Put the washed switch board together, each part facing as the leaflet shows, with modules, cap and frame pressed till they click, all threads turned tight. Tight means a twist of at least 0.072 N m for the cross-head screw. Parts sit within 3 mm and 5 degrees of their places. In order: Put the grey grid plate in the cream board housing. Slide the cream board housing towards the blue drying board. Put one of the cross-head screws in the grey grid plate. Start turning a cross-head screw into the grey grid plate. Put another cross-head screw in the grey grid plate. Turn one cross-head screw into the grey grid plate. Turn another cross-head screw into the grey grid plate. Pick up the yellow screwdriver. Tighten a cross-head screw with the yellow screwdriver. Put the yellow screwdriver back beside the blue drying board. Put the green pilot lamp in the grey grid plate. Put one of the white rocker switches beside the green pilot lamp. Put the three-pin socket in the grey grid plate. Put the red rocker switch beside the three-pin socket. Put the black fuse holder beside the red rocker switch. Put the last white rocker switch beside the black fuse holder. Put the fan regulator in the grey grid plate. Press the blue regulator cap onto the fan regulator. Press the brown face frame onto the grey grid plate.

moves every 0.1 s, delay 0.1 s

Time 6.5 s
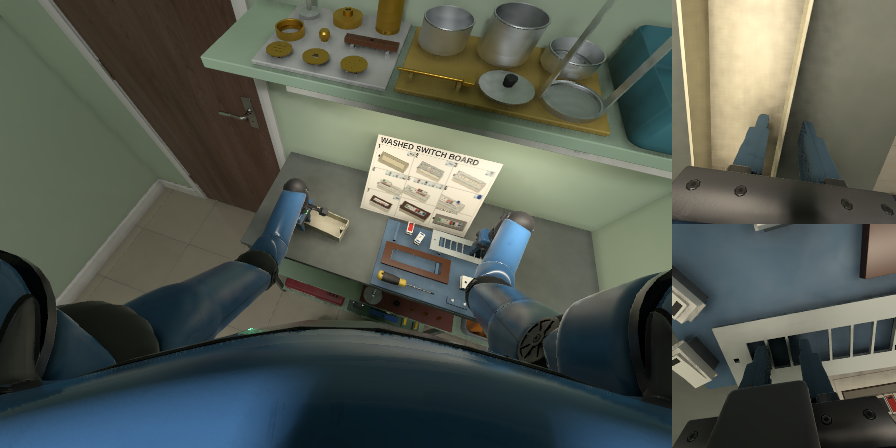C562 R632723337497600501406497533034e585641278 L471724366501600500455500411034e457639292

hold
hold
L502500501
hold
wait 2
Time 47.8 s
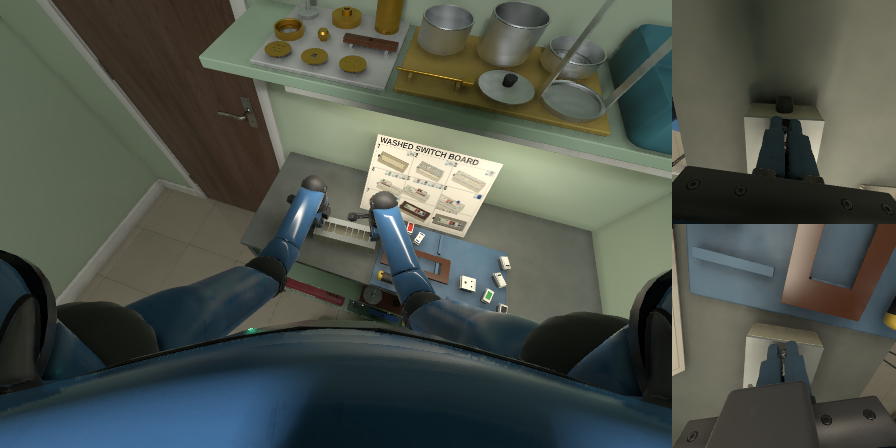C562 R536717349501600500497500400008e550648271 L485717363500600500549500587008e461640289

R500499500501558500500 L501499500500558500500
R500500500501554500500 L500499500500554500500
R500500500500533500500 L500499499500533500500
hold
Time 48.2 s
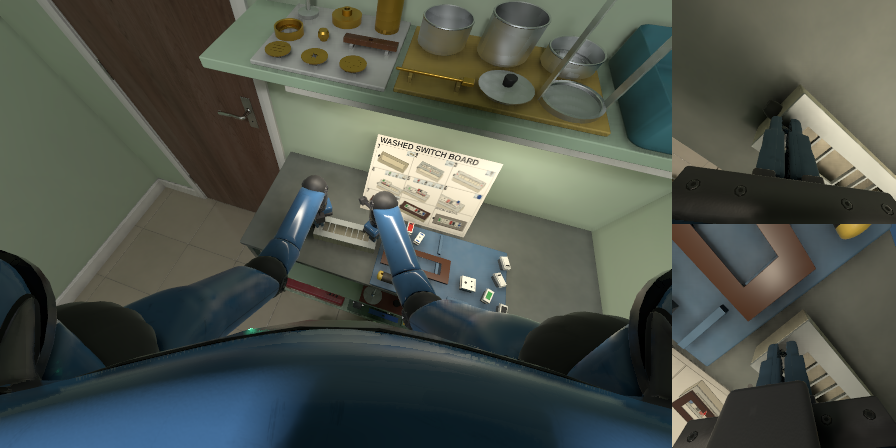C562 R536717348500600500419500442008e550648271 L485717363499600500599501513008e461640289

hold
hold
R499499500500500500510 L500500500500500499510
R499499500500500500507 L500500500500500499507
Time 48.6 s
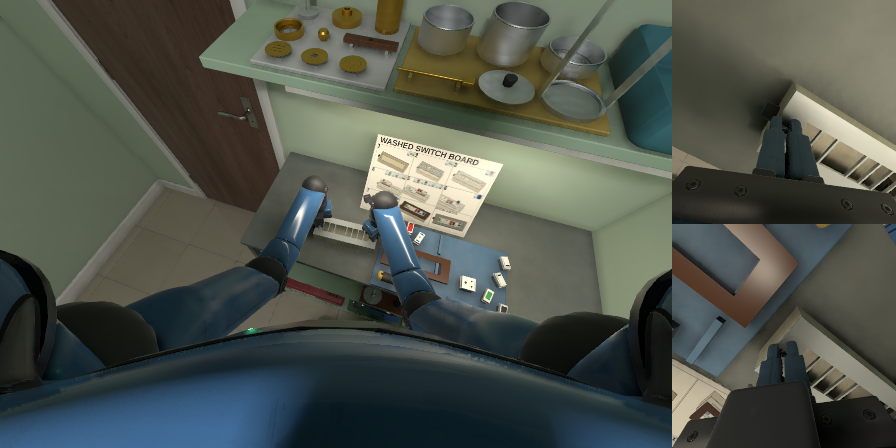C562 R536717349500600499417500445008e550648271 L485717363500600500600500509008e461640289

L500499500
R500500500
hold
hold
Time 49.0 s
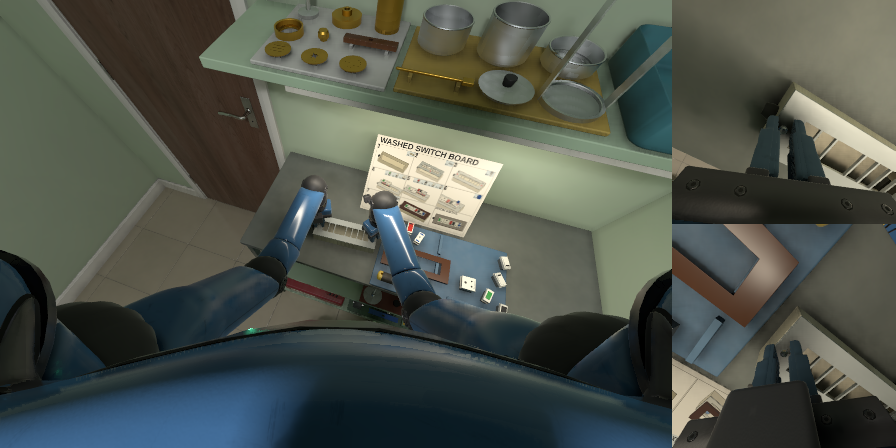C562 R536717349500600499417500445015e550648271 L485717363500600500600500509015e461640289

R500499499500495500500 L500500500500496500500
R500499499500487500500 L500500500500487500500
R500500500500473500500 L500500500500473500500
R500500500500456500500 L500500499500456500500
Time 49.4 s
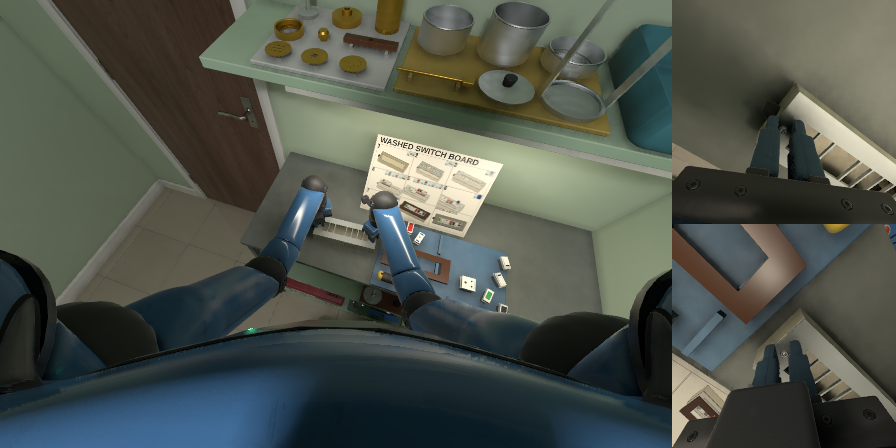C562 R536717349500600499426500433015e550648271 L485717363500600500597500524015e461640289

R500500500500446500500 L500500499500446500500
R500500500500443500500 L500499500500443500500
R500500500500442500500 L500499500500442500500
R500499500500442500500 L500500499500442500500
